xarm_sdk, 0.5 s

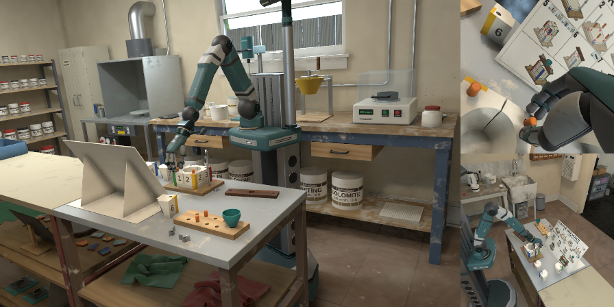R 539 91 916, 0 -2 -100, 98 19 0, 20, tips 15 29 124, 24 64 125, 7 65 125. Base. Camera 1182 1421 1346, -55 -79 -26, -81 59 -8
arm.set_servo_cartesian([538.7, 91.4, 915.8, -179.8, 1.3, 100.9])
arm.set_gripper_position(176)
arm.move_thumb(15.2, 29.2, 124.4)
arm.move_index(23.7, 63.7, 125.1)
arm.move_middle(6.8, 64.6, 125.2)
base.move(0.0, 0.0, 0.0)

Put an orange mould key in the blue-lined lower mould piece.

arm.set_servo_cartesian([539.3, 94.6, 936.3, -180.0, 1.3, 101.4])
arm.set_gripper_position(174)
arm.move_thumb(15.2, 29.5, 124.4)
arm.move_index(23.7, 63.9, 125.1)
arm.move_middle(6.8, 64.4, 125.5)
